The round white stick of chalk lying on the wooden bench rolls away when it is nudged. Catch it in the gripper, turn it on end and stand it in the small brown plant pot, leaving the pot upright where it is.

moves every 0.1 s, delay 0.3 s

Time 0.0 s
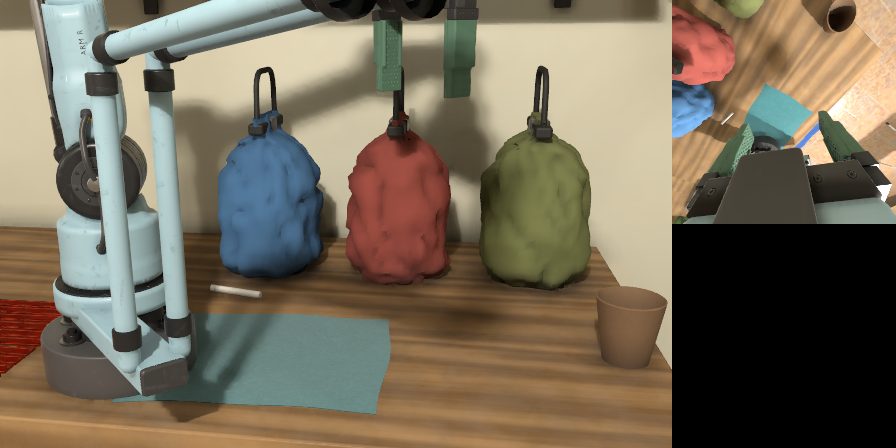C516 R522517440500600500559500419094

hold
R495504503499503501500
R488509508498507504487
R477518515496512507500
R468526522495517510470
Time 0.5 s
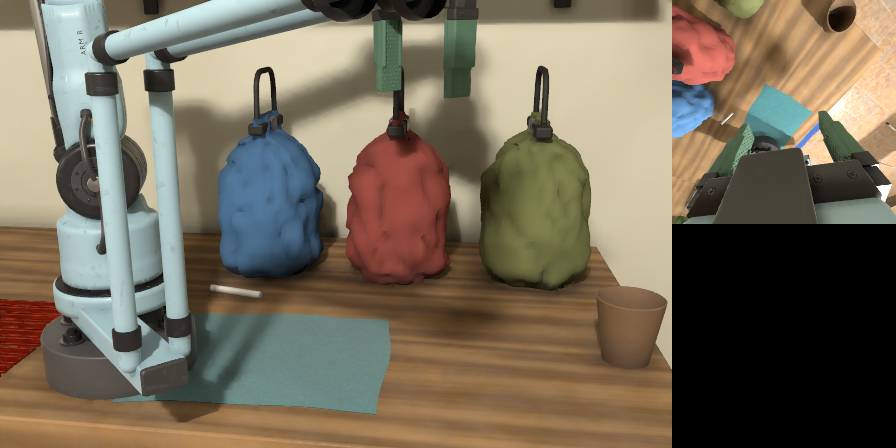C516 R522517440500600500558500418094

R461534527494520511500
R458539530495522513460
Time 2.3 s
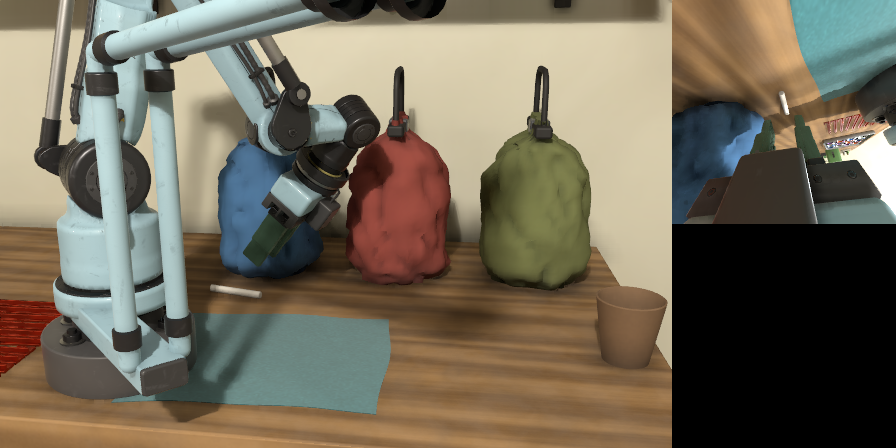C516 R474571474445580523461500408030

R495513501500500500496
R493520502
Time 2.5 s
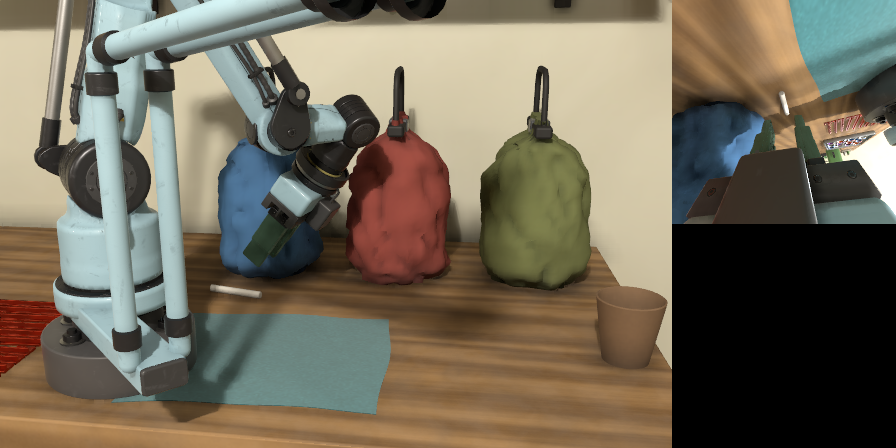C516 R474571474445580524461500408030

R492524502
R494523502500499500500
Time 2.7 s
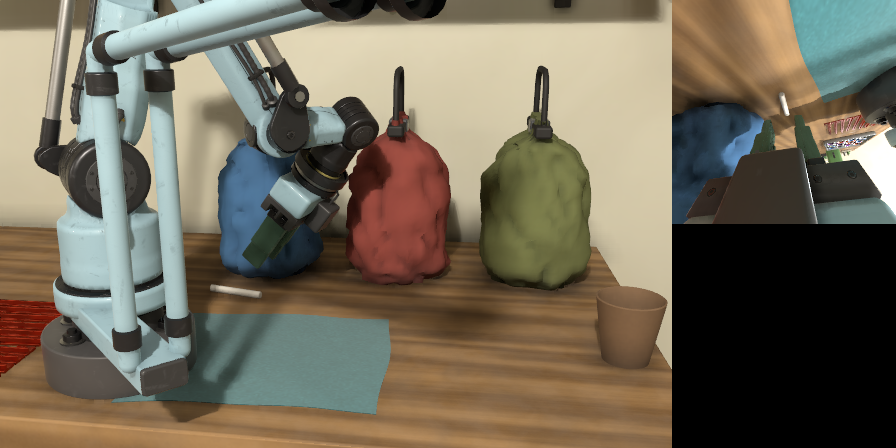C516 R473574474445580524461500408030

R496519501500499500496
R498513500
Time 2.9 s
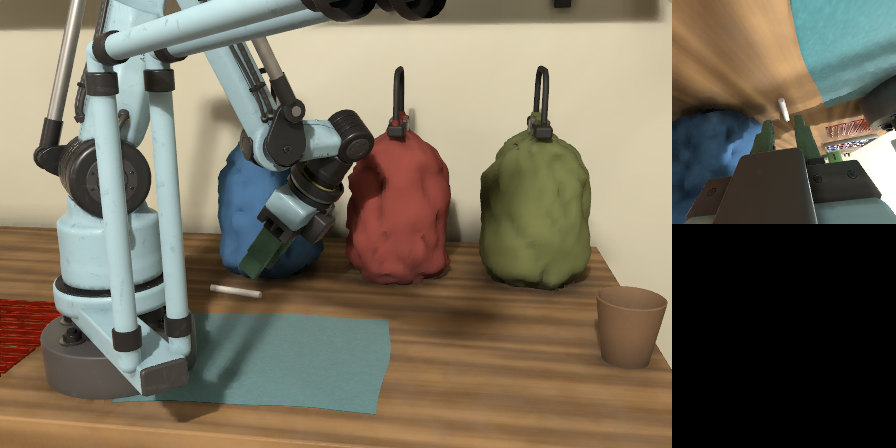C516 R472578475445580524461500408027

R499508500
hold
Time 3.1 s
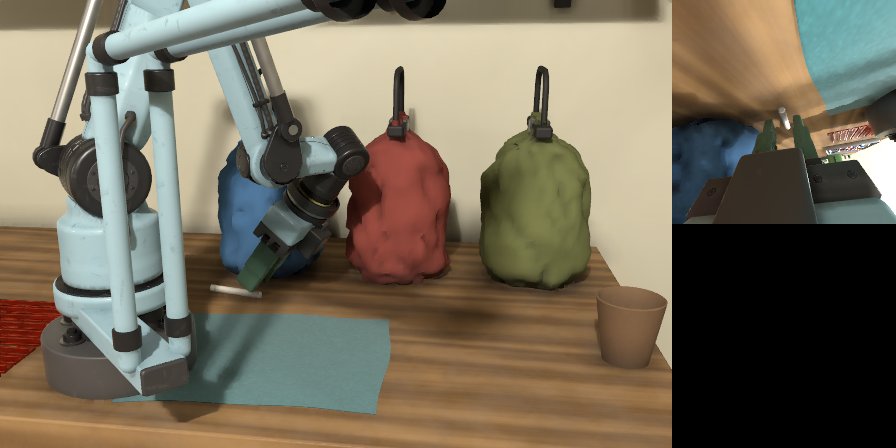C516 R471582475444580523461500408023

hold
hold
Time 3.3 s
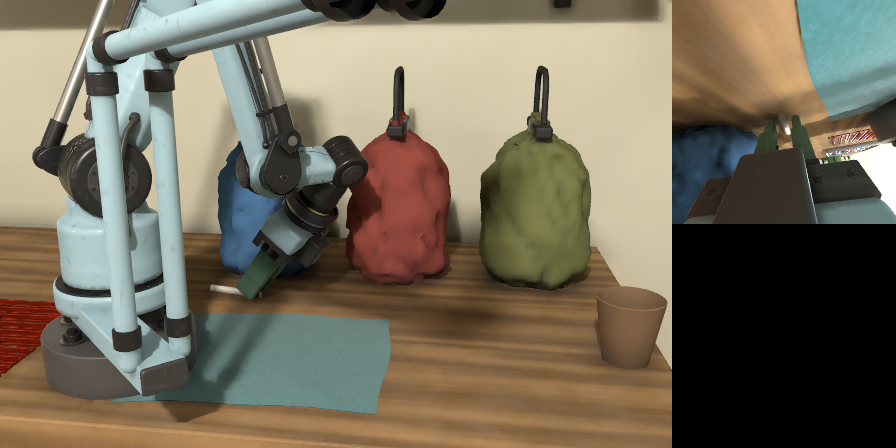C516 R471584475444580523461500408023

R500500500500500500496
hold
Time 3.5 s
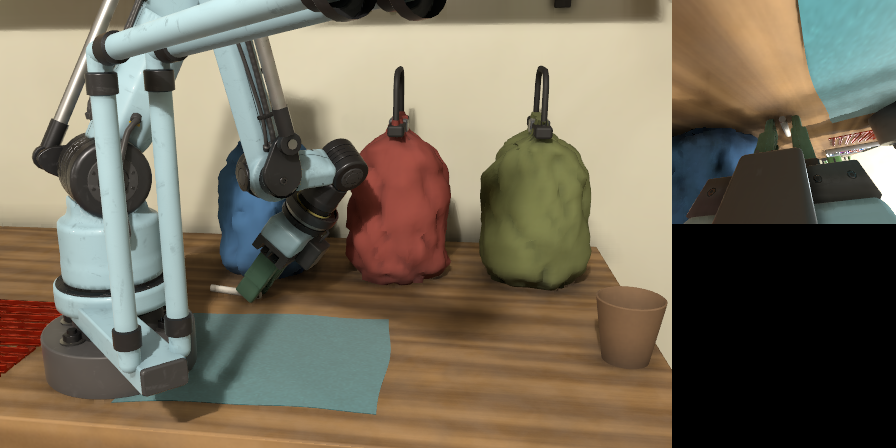C516 R471584475444580523461500408023

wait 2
R500500500500500500496
hold
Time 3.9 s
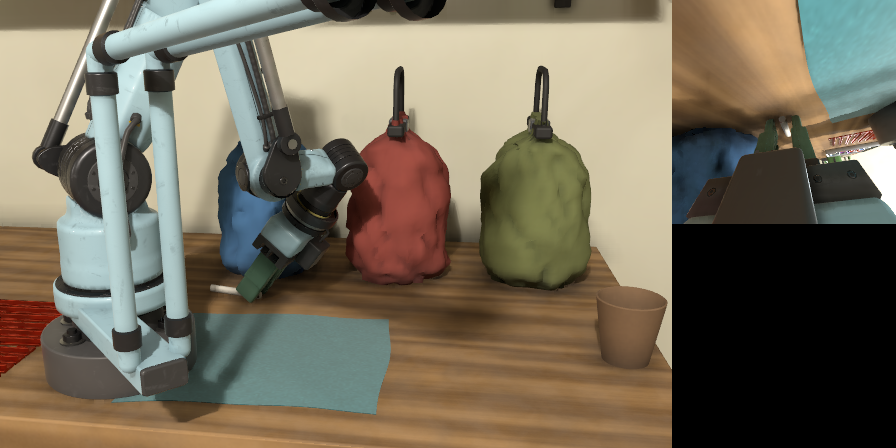C516 R471585475444580523461500408023

R500500500500500500496
hold
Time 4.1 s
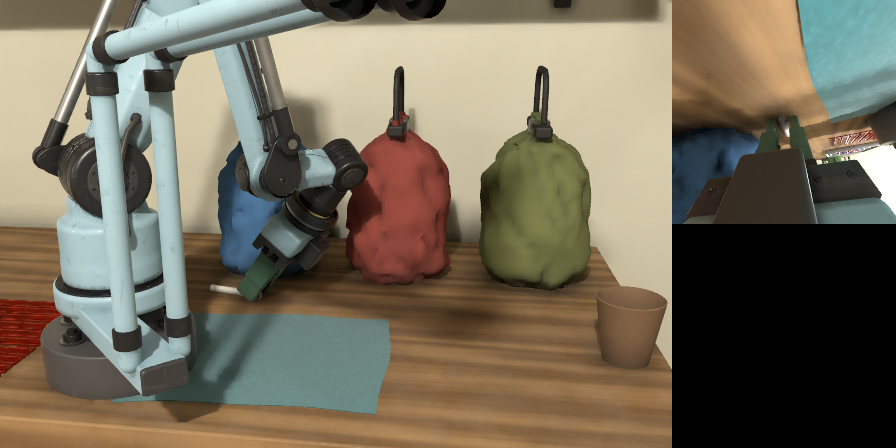C516 R471585475444580523461500408015

R500500500500500500497
hold
